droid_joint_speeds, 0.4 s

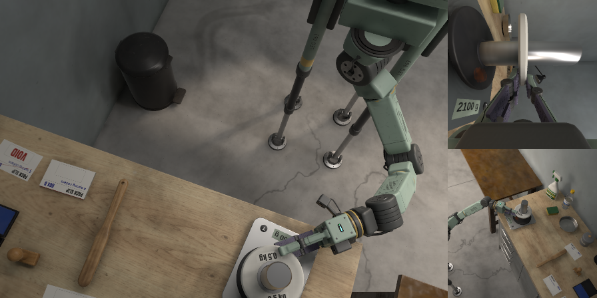R joints -67 45 58 122 92 47 112, 772 -52 1014, 65 -76 3, -2 2 100, 12. Torso joints 592. Camera 898 -144 1883, -33 -13 -94, -34 94 -1

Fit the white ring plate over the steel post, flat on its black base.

[-0.06, 0.03, 0.07, 0.01, 0.05, 0.11, -0.07, 0.75, 0.000]
